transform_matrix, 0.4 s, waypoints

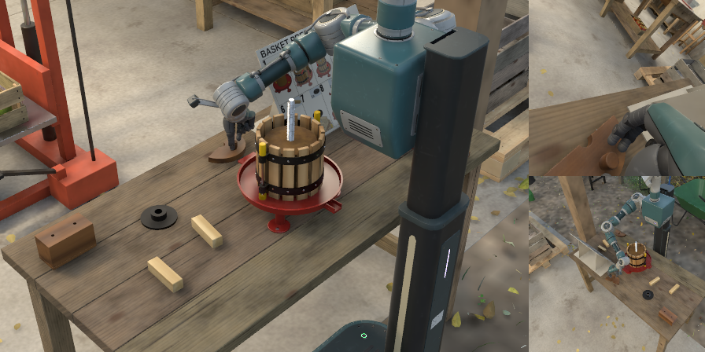R 557 -23 42, 1 1 -100, 58 -81 0, 33, tips 15 23 124, 24 71 125, 6 71 125, -10 40 66, -21 39 59. Base. Camera -773 1203 1258, 57 -57 -59, -71 -70 0
matrix: 0.814 0.581 0.012 0.557 0.581 -0.814 0.008 -0.023 0.014 0.000 -1.000 0.042; gripper: 0.033; thumb: 0.015 0.023 0.124; index: 0.024 0.071 0.125; middle: 0.006 0.071 0.125; ring: -0.010 0.040 0.066; little: -0.021 0.039 0.059
base: 0.000 0.000 0.000

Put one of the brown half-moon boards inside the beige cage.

matrix: 0.814 0.581 0.014 0.558 0.581 -0.814 0.009 -0.022 0.017 0.001 -1.000 0.034; gripper: 0.030; thumb: 0.015 0.025 0.124; index: 0.024 0.068 0.125; middle: 0.006 0.069 0.125
